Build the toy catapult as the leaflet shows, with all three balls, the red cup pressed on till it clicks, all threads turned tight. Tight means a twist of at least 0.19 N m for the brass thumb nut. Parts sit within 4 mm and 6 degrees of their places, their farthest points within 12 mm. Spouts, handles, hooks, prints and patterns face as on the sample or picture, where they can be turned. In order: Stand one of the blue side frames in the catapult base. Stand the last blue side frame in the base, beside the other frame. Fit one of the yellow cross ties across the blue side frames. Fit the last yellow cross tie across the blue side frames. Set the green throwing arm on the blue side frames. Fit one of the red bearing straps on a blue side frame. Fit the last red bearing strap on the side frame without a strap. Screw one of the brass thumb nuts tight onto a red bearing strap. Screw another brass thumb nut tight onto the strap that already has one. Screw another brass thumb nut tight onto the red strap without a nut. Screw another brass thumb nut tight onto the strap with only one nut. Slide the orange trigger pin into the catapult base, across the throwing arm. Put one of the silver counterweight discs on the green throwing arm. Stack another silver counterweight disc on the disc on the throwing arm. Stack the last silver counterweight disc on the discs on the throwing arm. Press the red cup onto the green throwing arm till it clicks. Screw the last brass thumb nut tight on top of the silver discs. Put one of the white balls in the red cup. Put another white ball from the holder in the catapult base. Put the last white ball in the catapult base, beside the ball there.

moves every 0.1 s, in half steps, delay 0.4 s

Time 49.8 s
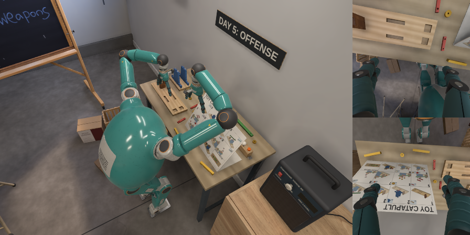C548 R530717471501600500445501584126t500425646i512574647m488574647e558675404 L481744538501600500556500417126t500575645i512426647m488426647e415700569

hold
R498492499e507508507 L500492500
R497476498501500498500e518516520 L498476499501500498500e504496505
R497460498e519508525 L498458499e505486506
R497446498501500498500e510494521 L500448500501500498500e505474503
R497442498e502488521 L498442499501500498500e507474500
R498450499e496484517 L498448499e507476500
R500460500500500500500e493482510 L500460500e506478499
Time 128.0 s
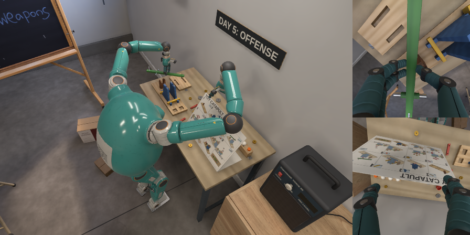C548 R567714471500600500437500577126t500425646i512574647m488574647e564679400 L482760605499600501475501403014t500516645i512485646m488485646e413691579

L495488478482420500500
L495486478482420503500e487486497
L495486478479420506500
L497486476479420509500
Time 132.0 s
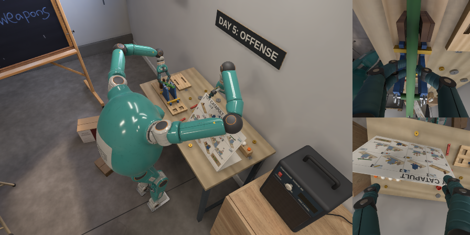C548 R567714471500600500437500577126t500425646i512574647m488574647e564678400 L479769584518589459590501543014t500516644i512485646m488485646e404694578

L501482498
hold
hold
hold
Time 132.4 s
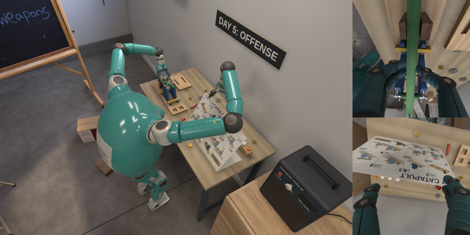C548 R567714471500600500437500577126t500425646i512574647m488574647e564679401 L479766585518590460590502544014t500516644i512485646m488485646e404693578

L502494501498504506500
L502492501494508513500
L503492503493510518500
L503498503493510515500
L502508501495506509500
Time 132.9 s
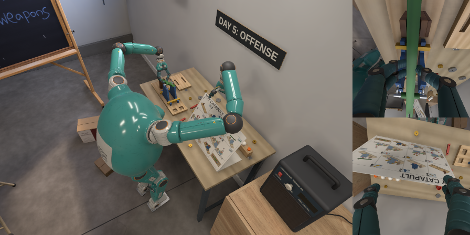C548 R567714471500600500437500577126t500425646i512574647m488574647e564679400 L479764585518590460590501544014t500516644i512485646m488485646e403692578

L498520499
L498520499
L500514500
L502508501
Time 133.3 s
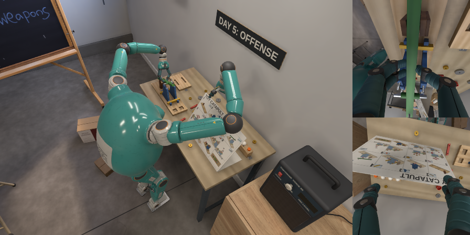C548 R567714471500600500437500577126t500425646i512574647m488574647e564679400 L479763585506589455592513537014t500516644i512485646m488485646e411693579

L502506501501496498500e500494500
L501504498505492494500
L500502497506490490500
L498504499507490485500
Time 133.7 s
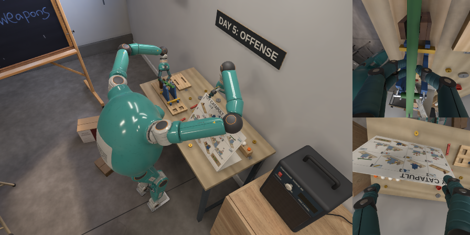C548 R567714471500600500437500577126t500425646i512574647m488574647e564678400 L479767585504589454592515536014t500516644i512485646m488485646e413695579

L497506497507492485500
L498508499503496490500
L500512500
L499510502t500478489
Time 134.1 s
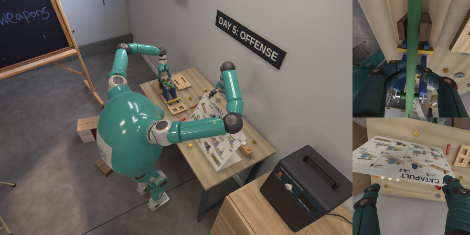C548 R567714471500600500437500577126t500425646i512574647m488574647e564679400 L479768585510590457591510541014t500516644i512485646m488485646e410694579

hold
hold
Lt500483493i500515494m500516493
L499500502t500494498i500505498m500506498
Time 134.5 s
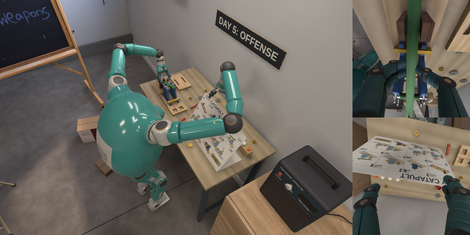C548 R567714471500600500437500577126t500425646i512574647m488574647e564679400 L479769584518590460590502544014t500516644i512485646m488485646e405694578

L499498502t500501500i500499500m500499500
L499496504t500502500i500498500m500498500
L498484509t500503500i500497500m500497500
L498470514503504500500i500497500m500497500
L517456520507512498500m500497500
L540450524511522493500t500501500i500498500m500497500
L570448523516536490500t500502500i500498500
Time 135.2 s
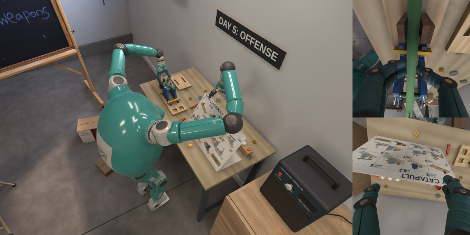C548 R567714471500600500437500577126t500425646i512574647m488574647e564679400 L479769585518590460590502544019t500519645i512483646m488483646e405694578

L589456516522546490500
L594484486523552491500m500499500
L591512454523554491500e579498491
L581532435523552491500e570500489
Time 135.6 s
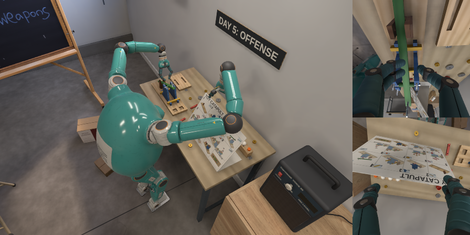C548 R567714471500600500437500577126t500425646i512574647m488574647e564679400 L484759590516592464594496533024t500521645i512480646m488480647e408692578

L572542428521548494500
L572544425520548496500
L569548425518546497500
L573546423517548499500
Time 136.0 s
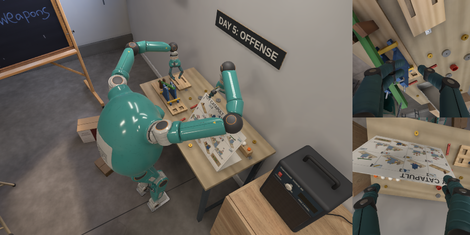C548 R567714471500600500437500577126t500425646i512574647m488574647e564679401 L504758585510596475599488493026t500522645i512479646m488479647e426691577

L572544425517548499500
L569546425516548500500
L569546425514548502500
L564550434513542503500
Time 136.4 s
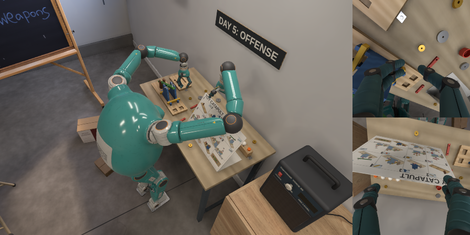C548 R567714471500600500437500577126t500425646i512574647m488574647e564679400 L520768569505599486589489457026t500522645i512479646m488479647e442694574

L551550446512534502500
L529546469507520501500
L512538489503508500500
L501522498
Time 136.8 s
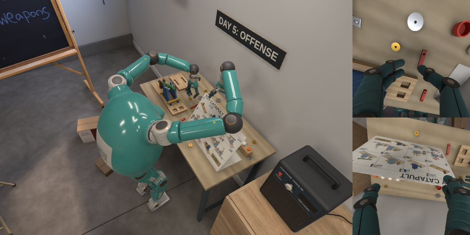C548 R567714471500600500437500577126t500425646i512574647m488574647e564679400 L535778553501600496568497427026t500522645i512479646m488479647e461700564

L500508500
hold
hold
L498510499e503498500
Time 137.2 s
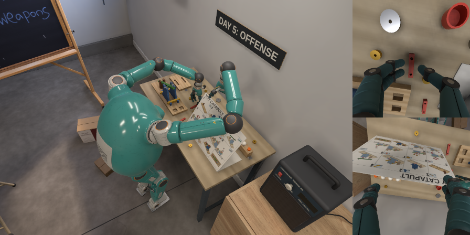C548 R567714471500600500437500577126t500425646i512574647m488574647e564679400 L541787548499600501558501418026t500522645i512479646m488479647e471706556

L497520497t500496499i500503499m500504499
L498526496t500501500i500500501m500501500
L498526499t500494499i500505499m500505499
L498526499t500501501i500499501m500499501
L500520500i500499500
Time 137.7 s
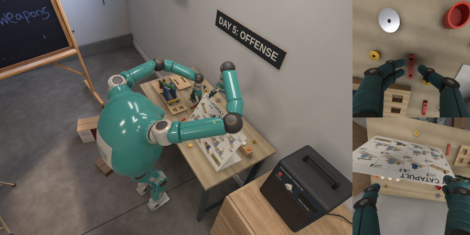C548 R567714471500600500437500577126t500425646i512574647m488574647e564679400 L541788548499600501558501418026t500522645i512479646m488479647e471707555

L500512500
Lm500499500
hold
hold
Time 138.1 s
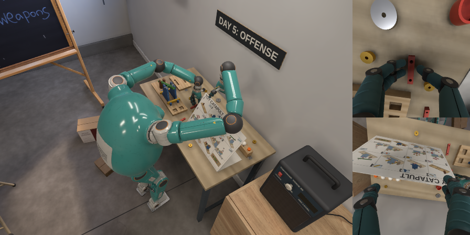C548 R567714471500600500437500577126t500425646i512574647m488574647e564679400 L541794547499600501558501418020t500519645i512481646m488482646e472710555

Lt500497500i500503500m500504500
L499502502t500496500i500504500
Lm500505500
Lt500496500i500504500m500505500
Lt500496500i500504500m500505500
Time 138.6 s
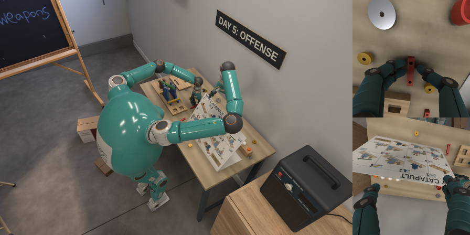C548 R567714471500600500437500577126t500425646i512574647m488574647e564679400 L541795547500600501558501419023t500520645i512480646m488480646e472710555

Lt500496500i500504500m500505500
Lt500498500i500504500m500505500
Lt500499500i500501500m500501500
Lt500495498i500503499m500504498
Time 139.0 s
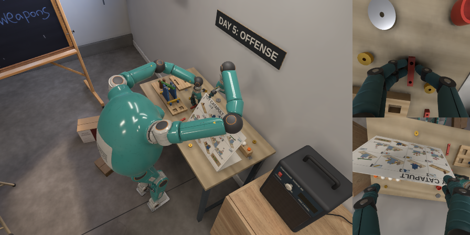C548 R567714471500600500437500577126t500425646i512574647m488574647e564679401 L541795547500600501558501418014t500516645i512484646m488486647e472710555

L498504499t500490496i500506497m500507497
Lt500488494i500508496m500509496
Lt500489495
L499500502t500489496
L499492502
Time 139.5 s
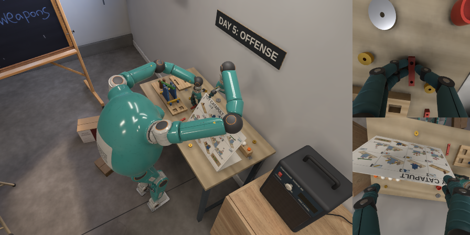C548 R567714471500600500437500577126t500425646i512574647m488574647e564679400 L541795547500600501558501418011t500515645i512486647m488488647e472710555

L499478502
L495454503500496500500
L488436508500490500500
L469428521500478500500
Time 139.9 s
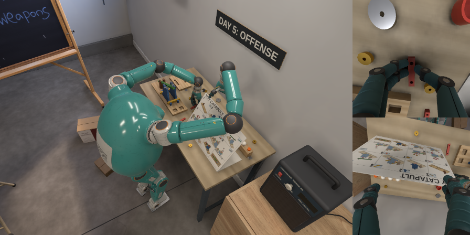C548 R567714471500600500437500577126t500425646i512574647m488574647e564679400 L541795547499600501558501418009t500514645i512487646m488488646e472710555

L449428535500464500500
L435426545500456500500
L434424544499454502500
L434422544499454502500
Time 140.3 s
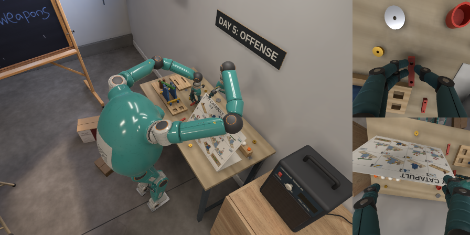C548 R567714471500600500437500577126t500425646i512574647m488574647e564679400 L538784548500600501562501422009t500514645i512487646m488488646e469704557

L434424543499454502500
L434424544499454502500e428448520
L435424545502454501500
L435424545502454501500
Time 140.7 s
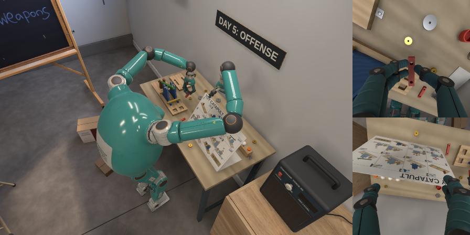C548 R567714471500600500437500577126t500425646i512574647m488574647e564679400 L525767557500600500584500446009t500514645i512487646m488488646e455692567

L434426544499454502500
L431426541499452502500
L425434533500450503500
L420470505502446501500
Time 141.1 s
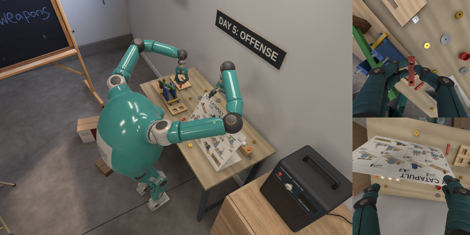C548 R567714471500600500437500577126t500425646i512574647m488574647e564679400 L510751567500600501598500478009t500514645i512487646m488488646e439681572

L416512475502444501500
L427544462500452503500e436498501
L447558463499464502500
L471554475499480502500
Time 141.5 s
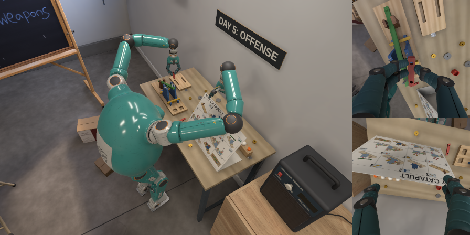C548 R567714471500600500437500577126t500425646i512574647m488574647e564679400 L495736574500600500599500515009t500514645i512487646m488488646e423674573

L491542489
L500522497500500500500
L500508500
hold
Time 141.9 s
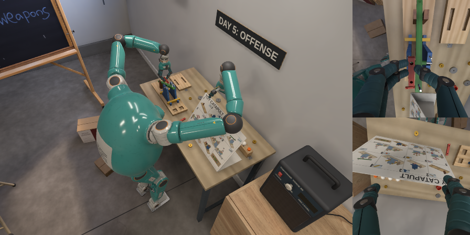C548 R567714471500600500437500577126t500425646i512574647m488574647e564679400 L481746567499600500589501545009t500514645i512487646m488488646e409674573

hold
hold
L500502500498502499500
L500502497498506496500
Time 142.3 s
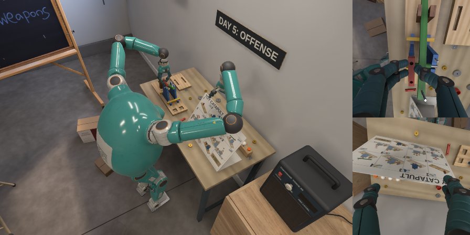C548 R567714471500600500437500577126t500425646i512574647m488574647e564679400 L480750566499600500589501546009t500514645i512487646m488488646e408676574

L498502496498506496500
L497502497500506497500
L498502499
L500504500
L500506500
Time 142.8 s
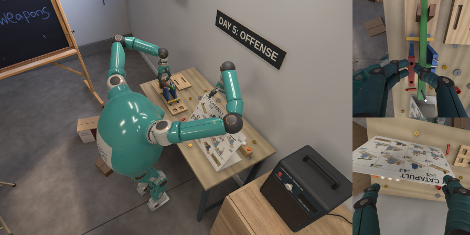C548 R567714471500600500437500577126t500425646i512574647m488574647e564679400 L480750566500600499589500545009t500514645i512487646m488488646e407676574

L500510500
L500512500
L500512500
L501510498
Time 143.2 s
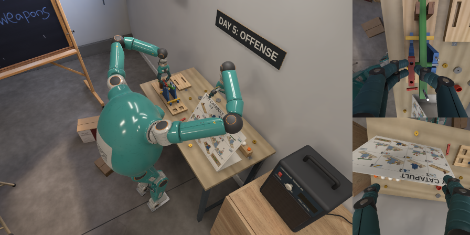C548 R567714471500600500437500577126t500425646i512574647m488574647e564679400 L480751566502600499591499542009t500514645i512487646m488488646e407677574

L501510498
L500510500
L499510502
L500512500
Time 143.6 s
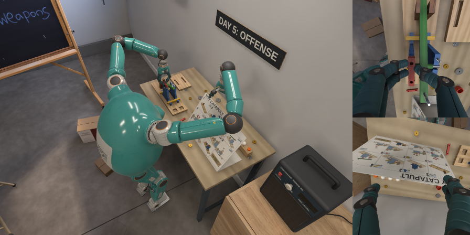C548 R567714471500600500437500577126t500425646i512574647m488574647e564679400 L480753566502600499591499542009t500514645i512487646m488488646e407677575

L500512500
L500510500
L500508500
L500506500
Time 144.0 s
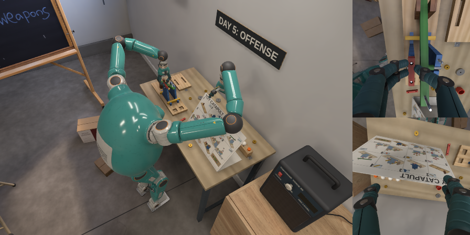C548 R567714471500600500437500577126t500425646i512574647m488574647e564679400 L480755566502600499591499542009t500514645i512487646m488488646e407678575

hold
hold
Lt500494497i500504499m500505498
L500500500t500501500i500501500m500501500
